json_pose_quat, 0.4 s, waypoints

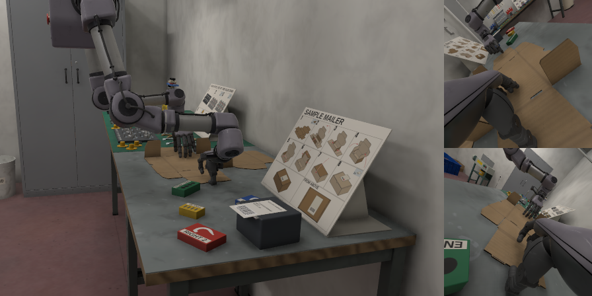R 389 -249 9, -1 28 -96, -2 96 28, 33, tips 16 14 110, 24 80 112, 5 44 75, -11 40 66, -27 38 60. L 389 121 15, 1 -3 -100, 0 100 -3, 96, tips 15 11 123, 26 -106 124, 5 -106 125, -16 -107 122, -39 -101 104. Base. Camera -48 -1474 420, 36 91 -23, 93 -36 3
{"right": {"position": [0.389, -0.249, 0.009], "rotation": [0.001, 0.009, -0.990, -0.143], "gripper": 0.033, "thumb": [0.016, 0.014, 0.110], "index": [0.024, 0.080, 0.112], "middle": [0.005, 0.044, 0.075], "ring": [-0.011, 0.040, 0.066], "little": [-0.027, 0.038, 0.060]}, "left": {"position": [0.389, 0.121, 0.015], "rotation": [0.003, -0.001, 1.000, -0.014], "gripper": 0.096, "thumb": [0.015, 0.011, 0.123], "index": [0.026, -0.106, 0.124], "middle": [0.005, -0.106, 0.125], "ring": [-0.016, -0.107, 0.122], "little": [-0.039, -0.101, 0.104]}, "base": [0.000, 0.000, 0.000]}

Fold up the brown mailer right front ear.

{"right": {"position": [0.387, -0.242, 0.006], "rotation": [0.002, 0.009, -0.989, -0.147], "gripper": 0.034, "thumb": [0.014, 0.013, 0.112], "ring": [-0.011, 0.040, 0.067]}, "left": {"position": [0.386, 0.124, 0.004], "rotation": [-0.003, -0.007, 1.000, 0.001], "gripper": 0.086, "thumb": [0.018, 0.007, 0.124], "middle": [0.005, -0.101, 0.127], "ring": [-0.016, -0.106, 0.122], "little": [-0.040, -0.102, 0.104]}}
